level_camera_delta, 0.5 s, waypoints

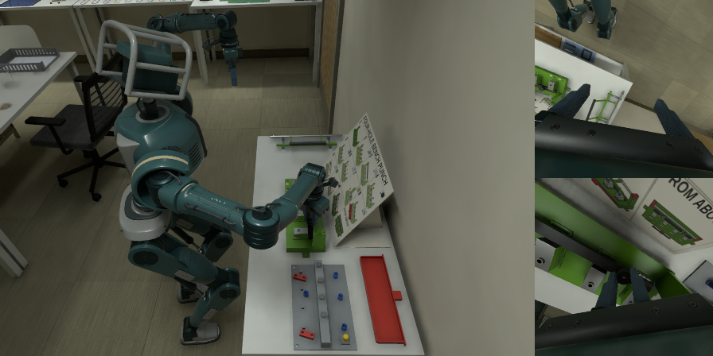R 109 946 824, 0 100 0, 69 0 -72, 22. L -162 651 1318, 0 100 0, -19 0 98, 110. Base. Camera 1007, -3 67 74, 100 4 0

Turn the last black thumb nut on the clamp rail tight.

R499500499499540501489 L500500500 B500500500
